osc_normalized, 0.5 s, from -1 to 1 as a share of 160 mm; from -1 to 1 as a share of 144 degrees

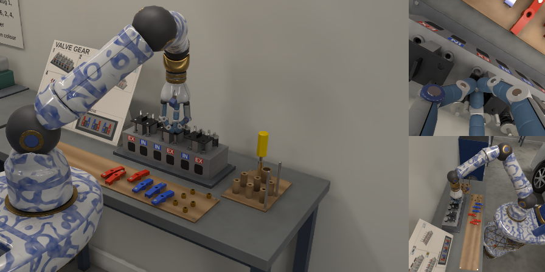R 540 -37 129, -1 0 -100, 0 100 0, 2, tips 0 -9 146, 8 4 146, -8 5 146. Base. Camera -567 -798 737, 78 46 -43, 52 -85 4

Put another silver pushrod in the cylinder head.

[0.000, 0.000, 0.000, 0.000, 0.000, 0.000, 0.91, 0.000, -0.083, 0.038, 0.090, 0.052, 0.052, -0.094, 0.054, 0.051, 0.000, 0.000, 0.000]
